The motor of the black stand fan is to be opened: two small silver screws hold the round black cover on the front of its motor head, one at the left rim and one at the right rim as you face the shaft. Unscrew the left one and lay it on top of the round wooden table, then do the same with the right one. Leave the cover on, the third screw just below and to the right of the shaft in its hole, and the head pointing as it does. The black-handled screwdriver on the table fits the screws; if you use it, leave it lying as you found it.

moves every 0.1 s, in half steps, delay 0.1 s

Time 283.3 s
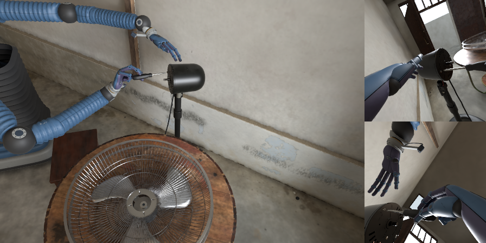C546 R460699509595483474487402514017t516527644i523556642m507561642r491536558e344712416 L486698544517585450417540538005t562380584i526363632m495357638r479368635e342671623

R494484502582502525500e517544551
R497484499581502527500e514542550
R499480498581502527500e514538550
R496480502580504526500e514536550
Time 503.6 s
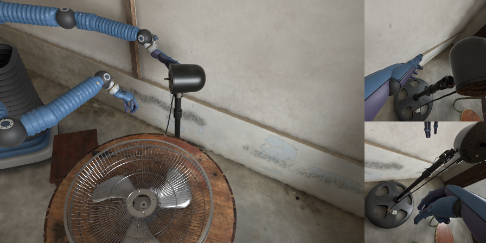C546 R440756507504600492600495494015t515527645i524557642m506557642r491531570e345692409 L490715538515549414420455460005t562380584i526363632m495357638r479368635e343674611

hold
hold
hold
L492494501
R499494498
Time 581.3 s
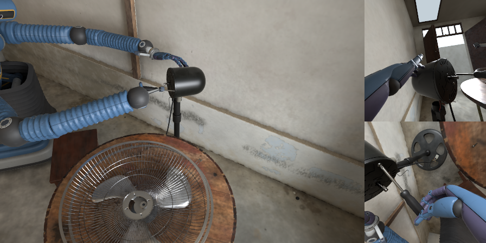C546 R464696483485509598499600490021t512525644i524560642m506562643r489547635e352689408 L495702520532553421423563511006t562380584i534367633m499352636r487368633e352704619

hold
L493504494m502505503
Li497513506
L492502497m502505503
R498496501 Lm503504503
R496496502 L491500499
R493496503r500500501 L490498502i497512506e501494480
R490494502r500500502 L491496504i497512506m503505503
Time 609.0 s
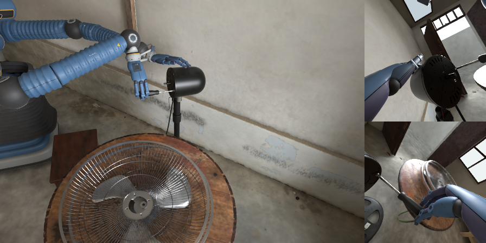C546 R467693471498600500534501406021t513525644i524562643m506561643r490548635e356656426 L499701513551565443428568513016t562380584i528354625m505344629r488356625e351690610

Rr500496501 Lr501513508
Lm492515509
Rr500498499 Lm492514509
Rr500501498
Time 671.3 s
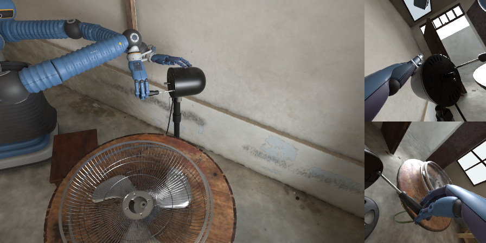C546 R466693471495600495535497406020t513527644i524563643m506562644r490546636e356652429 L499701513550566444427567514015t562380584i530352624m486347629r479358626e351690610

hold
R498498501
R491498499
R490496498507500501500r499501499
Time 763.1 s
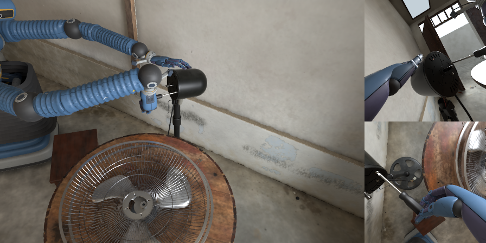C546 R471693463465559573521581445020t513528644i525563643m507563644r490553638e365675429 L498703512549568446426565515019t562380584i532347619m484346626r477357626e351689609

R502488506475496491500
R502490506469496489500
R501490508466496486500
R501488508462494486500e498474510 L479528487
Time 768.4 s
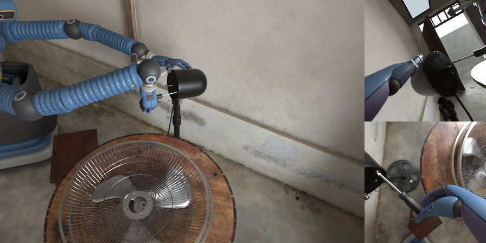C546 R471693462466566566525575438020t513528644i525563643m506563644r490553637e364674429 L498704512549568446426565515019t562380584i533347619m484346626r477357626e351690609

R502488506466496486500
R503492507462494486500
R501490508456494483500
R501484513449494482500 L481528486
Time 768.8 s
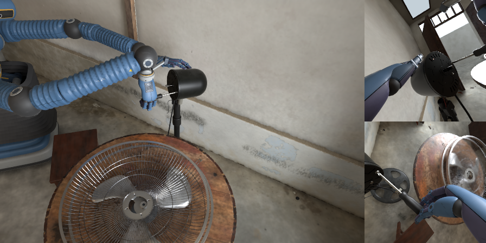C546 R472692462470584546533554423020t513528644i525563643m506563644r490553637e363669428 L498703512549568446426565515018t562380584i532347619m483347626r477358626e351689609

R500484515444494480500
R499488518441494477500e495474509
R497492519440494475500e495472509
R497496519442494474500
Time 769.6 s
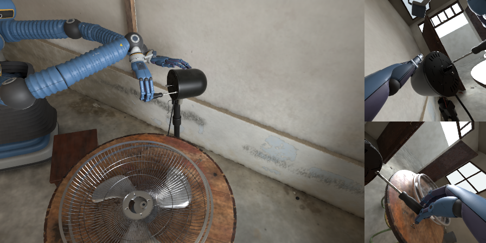C546 R472690463501594466544469416020t513528644i525563643m506563644r490553637e359659429 L499704512549568446426566515018t562380584i532347619m483347626r477358626e351689608

R497502514452494479500e507492517
R499506509460494482500e508498514
R499504509468496485500
R496500502481496491500
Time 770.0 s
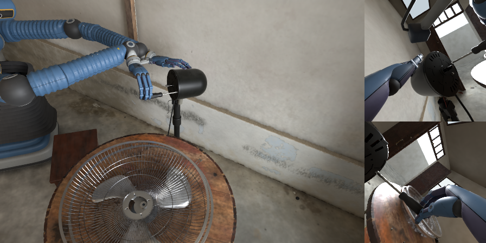C546 R471690463516577439540438432020t513528644i525563643m506563644r490553637e359657430 L499703512549568446426566515018t562380584i532347619m483347626r477358626e351689608

R493498499
R489498494
R487496495503500501500
R491492495514502507500
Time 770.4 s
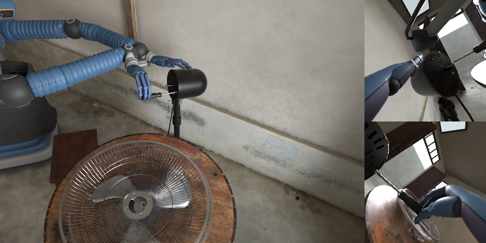C546 R470690462519573435540434437020t513528644i525563643m507563644r490553637e358657429 L499704512549568446426566515018t562380584i533347619m483347626r477358626e351689608

R496492495529504514500
R501490491556508527500e503512497
R507488484578510537500e506516498 L481528486
R509488481596510543500e511524500
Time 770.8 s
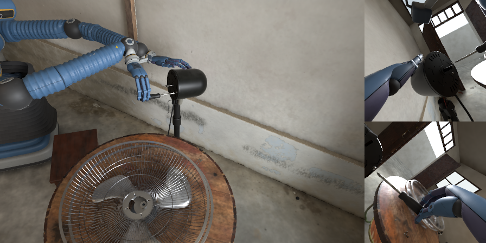C546 R469690462505591460544462419020t514528644i525563643m507563644r490553637e357658427 L499704512549568446426566515018t562380584i532347619m483347626r477358626e351689608

R509498479603512544500e519538503
R509510479604510542500e524548505
R508514484602510538500e522558506
R506518489591510532500e525560509
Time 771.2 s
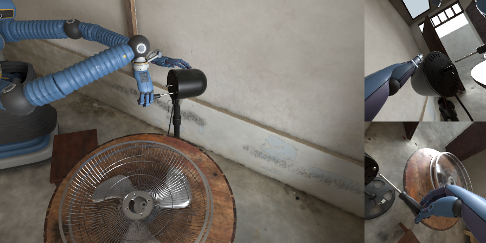C546 R469691461474591532537540416020t514528644i525563643m507563644r490553637e360664426 L499704512549568446426566515018t562380584i533347619m483347626r477358626e351689608

R505516496575510525500e522552511 L479526487
R501514502550508516500
R501508502530504509500
R499500503515502505500
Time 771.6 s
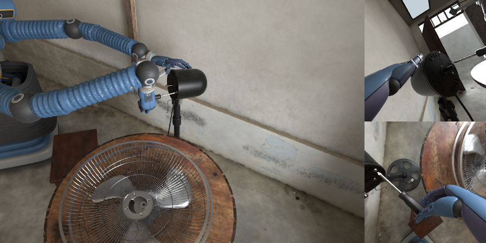C546 R470693462465561572523579444020t514528644i525563643m507563644r490553637e363674426 L499704512549568446426566515018t562380584i532347619m483347626r477358626e351689609

hold
R499496503
hold
hold
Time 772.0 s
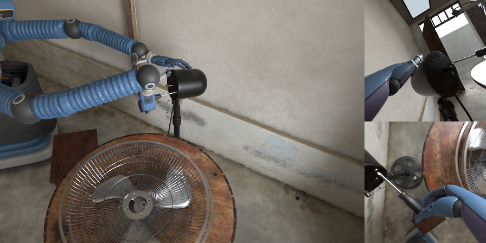C546 R470693463465557574521582447020t514528644i525563643m507563644r490553637e363675426 L498703512549568445425565515018t562380584i533347619m483347626r477358626e351689609

hold
R498498501
R500498500
hold
R503498501
R503498503
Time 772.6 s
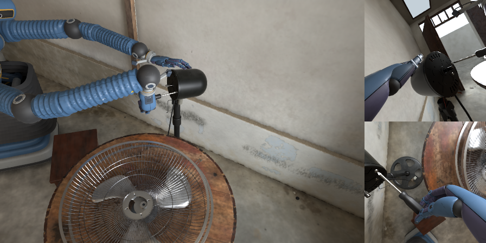C546 R470693462465557574521582447020t514528644i525563643m507563644r490553637e364675426 L498703512548568445425565515018t562380584i533347619m484346626r477357626e351689609

R506500504
R504500505
R504498505497500499500
R503496503492498497500
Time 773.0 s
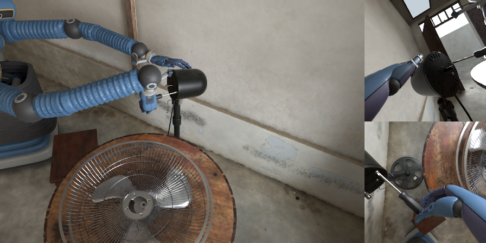C546 R471693463465557574521582447020t513528644i525563643m507563644r490553637e364675428 L498703512548568445425565515018t562380584i533347619m483346626r477358626e351689609

R502492506485498495500
R503490503480496493500
R502490506475496491500
R502492506469496489500
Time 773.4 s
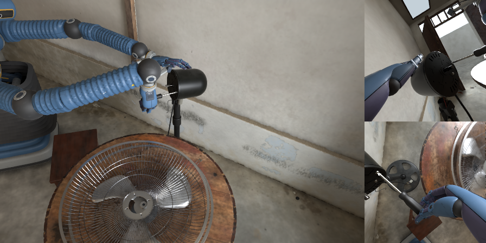C546 R471692462466567566525574438020t513528644i525563643m506563644r490553637e364673429 L498703512549568446426565515018t562380584i533347619m483347626r477358626e351689609

R501490508466496486500
R503488507462494486500e495478509
R502486510457494485500e496472512
R501486513451494481500e495472509
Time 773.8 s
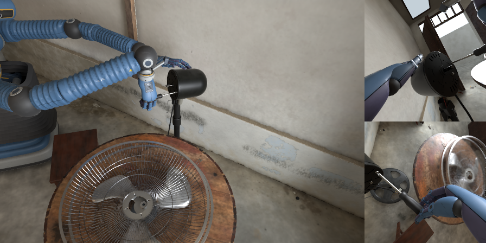C546 R472691462471584546533554423020t513528644i525563643m506563644r490553637e363669428 L499703512549568446426565515018t562380584i533347619m483347626r477358626e351689609

R500490515446494479500e497478508
R499488518441494477500e495476509
R497490519438494476500e498476512
R497494519440492475500e498480510
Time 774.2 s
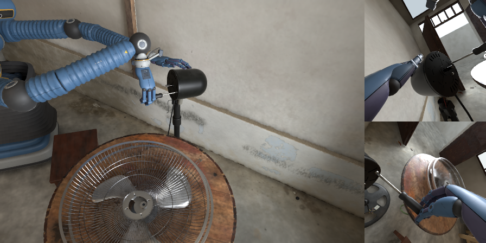C546 R472690462483598508541514410020t513528644i525563643m506563644r490553637e361662429 L498703512549568446426565515018t562380584i533347619m483347626r477358626e351689609

R496500517442492474500e499486507
R495504515444492473500e501488508
R495502515444492473500
R496504517447494476500
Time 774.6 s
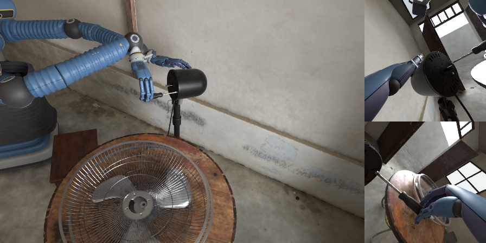C546 R472690462502594466544469416020t513528644i525563643m507563644r490553637e359658429 L498703512549568446426565515018t562380584i533347619m483347626r477358626e351689608

R497504514452494479500
R499506509460494482500e509496516
R499506507468496485500
R495502504481496491500
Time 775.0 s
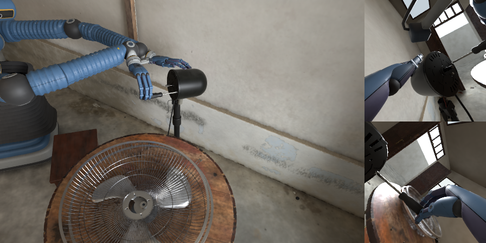C546 R471690463516577439540438432020t513528644i525563643m507563644r490553637e359656430 L499703512549568446426565515018t562380584i533347619m483347626r477358626e351689608

R491500499e504516494
R489498494
R488498496503502501500
R491494495514502507500
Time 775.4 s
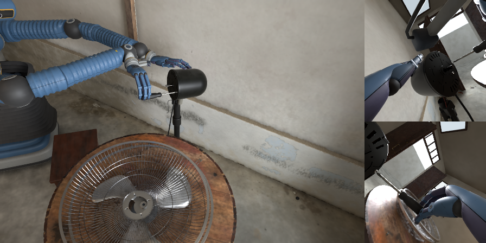C546 R470690462519574435539434436020t513528644i525563643m507563644r490553637e358657429 L499704512549568446426565515018t562380584i533347619m483347626r477358626e351689608

R496492495529504514500
R500490489556508525500e504518494
R507488486578510537500e508520499
R509490481596510543500e511524500
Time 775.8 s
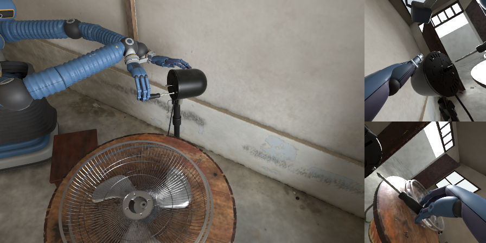C546 R469690462505591459543461419020t514528644i525563643m507563644r490553637e358659426 L499704512549568446426565515018t562380584i533347619m483347626r477358626e351689608

R511496478603510544500e517536504
R508508477604510542500e521548504
R508516482602510538500e525554507
R506516489591510532500 Lm496514507
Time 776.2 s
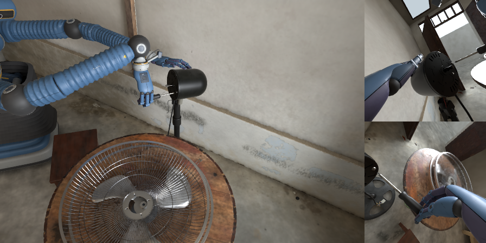C546 R469691461474591532537540416020t514528644i525563643m507563644r490553637e360665426 L499704512549568446426565515018t562380584i533347619m483347626r477358626e351689608

R505516496575510525500
R503512501550508516500
R502508499530504509500
R499500503515502505500
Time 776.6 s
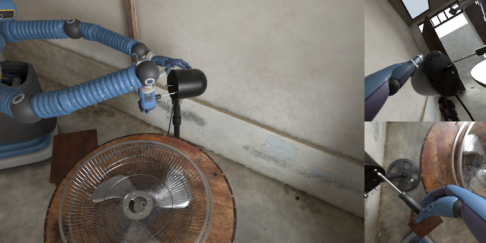C546 R470693462465561571523579443020t514528644i525563643m507563644r490553637e363675426 L499704512549568446426566516018t562380584i532347619m483347626r477358626e351689609

hold
hold
hold
hold
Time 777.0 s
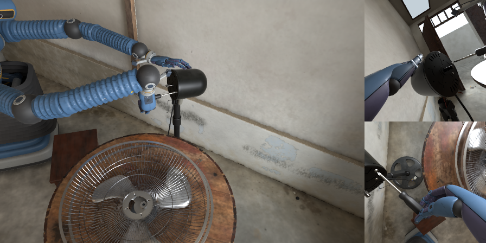C546 R470693462465557574521582447020t514528644i525563643m507563644r490553637e364676426 L499703512549568446426565515018t562380584i533347619m483347626r477358626e351689609

hold
R499500503
R500500504
hold
hold
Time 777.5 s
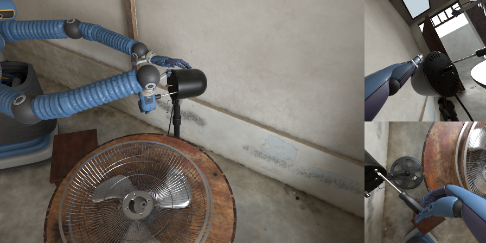C546 R470693462465557574521582447020t514528644i525563643m507563644r490553637e364676426 L499703512549568445426565515018t562380584i533347619m483347626r477358626e351689609

hold
R497496499
R497494499499500498500
R500496500
R503498503
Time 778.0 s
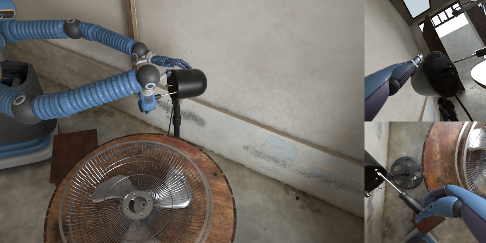C546 R470693462465558574521582447020t514528644i525563643m507563644r490553637e364676426 L498703512549568445425565515018t562380584i533347619m483347626r477358626e351689609

hold
R502498504
R501494502493498499500
R502492504485498495500
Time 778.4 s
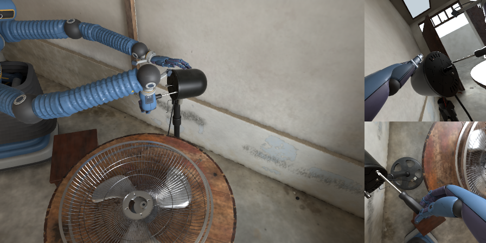C546 R471693462465558574522582446020t514528644i525563643m507563644r490553637e364676427 L498703512548568445425565515018t562380584i533347619m483347626r477358626e351689609

R501490502479496491500e503480512
R499490503475496491500
R500490504469496489500
R499490507467496488500
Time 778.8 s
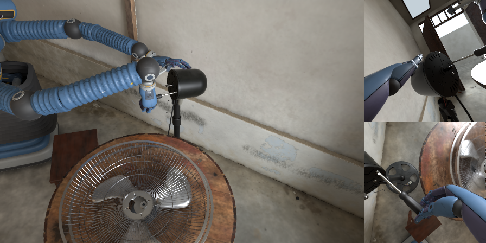C546 R471692462467569564527572436020t514528644i525563644m507563644r490552637e363672428 L498703512549568445425565515018t562380584i533347619m483347626r477358626e351689609

R498488505462496486500
R498488505457494485500
R498486510452494483500
R496488512447494481500e497476508
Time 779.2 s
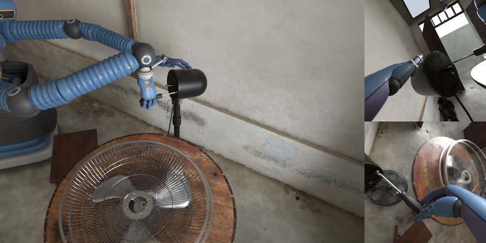C546 R471691462472587542535549420020t514528644i525563644m507563644r490552637e362668427 L498703512549568445425565515018t562380584i533347619m483347626r477358626e351689609

R495488515441494479500e495472509
R494490518441496477500e498478510
R493498516442494474500e499482507
R493500516442494474500
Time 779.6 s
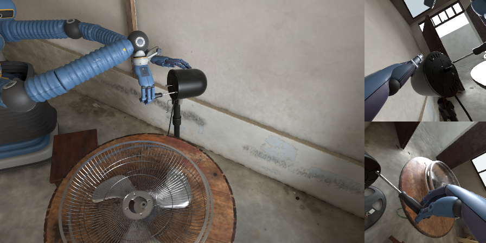C546 R471689462486599501543507410020t514528644i525563644m507563644r490552637e360661428 L498703512548568445425564514018t562380584i533347619m483347626r477358626e351689608

R493502514444494473500
R495504513446494475500
R496504510450494477500e503490512
R495504509455494480500
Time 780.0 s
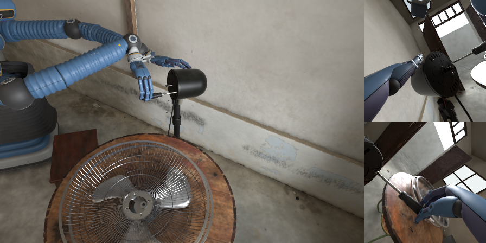C546 R471690463505592461544462418020t514528644i525563643m507563644r490553637e359659428 L498703512548568445425565514018t562380584i533347619m483347626r477357626e351689608

R495500509461496484500
R497504503469496487500
R494500500482498492500
R488498496
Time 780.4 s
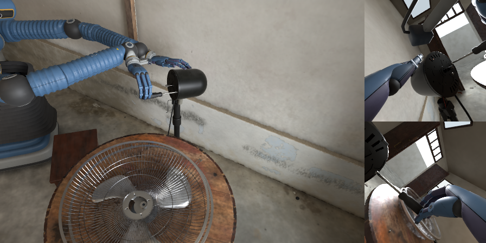C546 R471690463518575436540435435020t514528644i525563643m507563644r490553637e359656429 L498703512548568445425565514018t562380584i533347619m484347626r477357626e351689608

R487496495
R489498494503500501500
R491496495516502507500e498504496
R496494495531504513500e501506497
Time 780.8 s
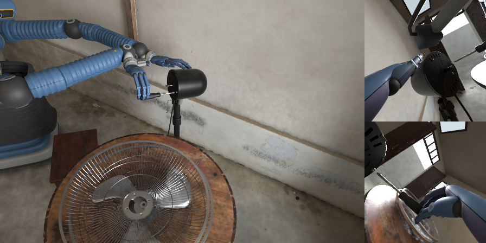C546 R469690462519573435540434437020t514528644i525563643m507563644r490553637e357657427 L498703512548568445425565515018t562380584i533347619m483347626r477358626e351689608

R501488493556508525500
R507484486578510537500e507524495
R509492479596510543500e512528497
R510498477603510544500e516532502
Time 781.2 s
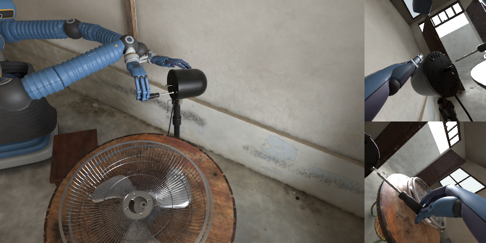C546 R468690461501594467544470416020t514528644i525563643m507563644r490553637e357659425 L498703512548568445425565515018t562380584i533347619m483347626r477358626e351689608

R509504479604510542500e521546504
R507512484602510538500e526558506
R506518489591510532500e525556509
R504518494575510525500
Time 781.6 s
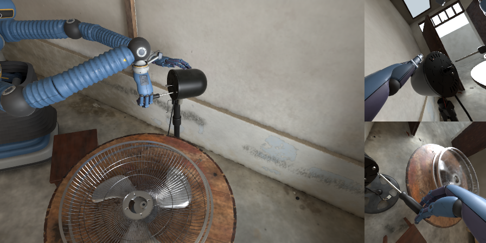C546 R468691461472587540535548420020t514528644i525563643m507563644r490553637e360667425 L498703512548568445425565514018t562380584i533347619m483347626r477358626e351689608

R503510501550508516500
R502506499530504509500
R499502503515502505500
R499500503
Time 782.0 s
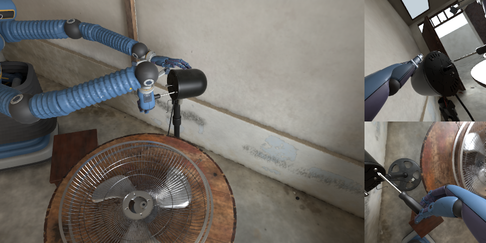C546 R469692462465560573523580445020t514528644i525563643m507563644r490553637e363675425 L499704512549568446426566516018t562380584i533347619m483347626r477358626e351689609

hold
R499498503
hold
hold
R503500503
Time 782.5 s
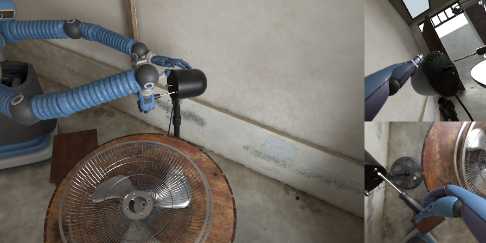C546 R469692462465558574522582447020t514528644i525563643m507563644r490553637e363675425 L499703512549568446426565515018t562380584i533347619m483347626r477358626e351689609

R509502505
R509502507
R507500506
hold
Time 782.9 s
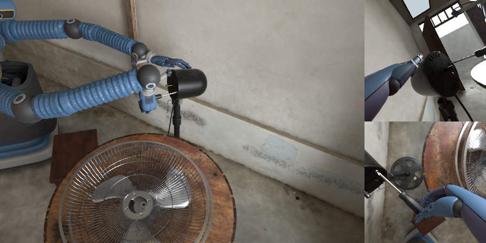C546 R471693462465557574521582447020t514528644i525563643m507563644r490553637e364675427 L499703512549568445425565515018t562380584i533347619m484347626r477358626e351689609

R502496504497500499500
R503496503492498497500
R502494506487498495500
R502490506480496493500
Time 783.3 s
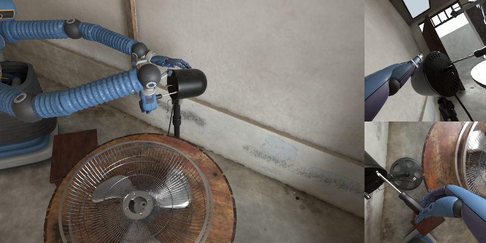C546 R471693462465559573522580445020t513528644i525563643m507563644r490553637e364675428 L498703512549568445426565515018t562380584i533347619m483347626r477358626e351689609

R502490506475496491500
R500488506469496489500e500474511
R500490506466496486500
R501486508462494486500
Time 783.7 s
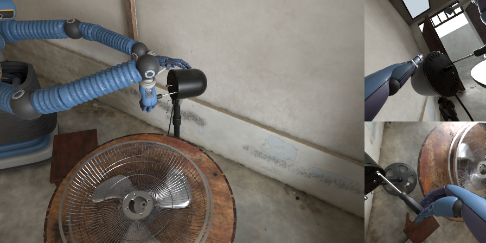C546 R471692462467573560528568433020t513528644i525563643m507563644r490553637e363671428 L499704512549568446426565515018t562380584i533347619m483347626r477358626e351689609

R501488508457494485500
R501484513449494482500
R500486515444494480500
R497488519441494477500e495474509
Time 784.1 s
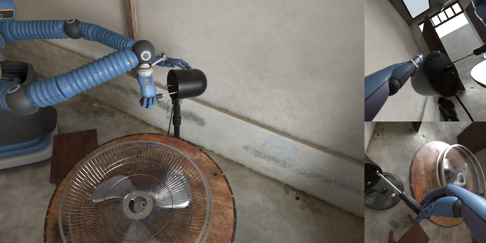C546 R472691462474591534537541417020t513528644i525563643m506563644r490553637e362665428 L499703512549568446426565515018t562380584i533347619m483347626r477358626e351689609

R497492519440494475500e495474509
R496492517440492475500e498478510
R496496517440492475500e500484511
R496500517442492474500e499488509
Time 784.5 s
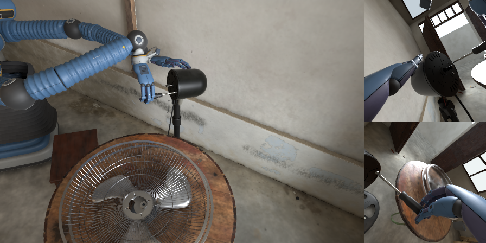C546 R472690462490599491544497410020t513528644i525563643m506563644r490553637e359659428 L498703512549568446426565515018t562380584i533347619m483347626r477358626e351689608

R495504515444492473500e502490510
R495506515449494476500e505496511
R496504512454494478500e506492515
R499504509460494482500e508498514
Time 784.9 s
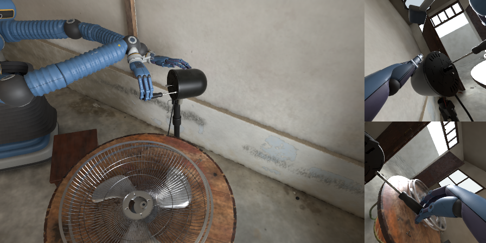C546 R471690463508588453543454422020t513528644i525563643m506563644r490553637e358656429 L498703512549568446426565515018t562380584i533347619m483347626r477358626e351689608

R498504505468494485500e512512508
R493504505481498491500e511524500
R492500501e506524493
R488498496
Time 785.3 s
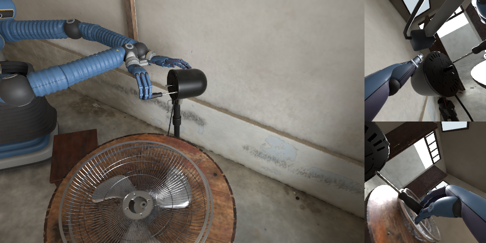C546 R471690463519574435539434436020t513528644i525563643m507563644r490553637e359657430 L499704512549568446426565515018t562380584i533347619m483347626r477358626e351689608

R489492494501500502500
R493492494512500508500
R497492493529502514500
R501490491556508525500e502514495
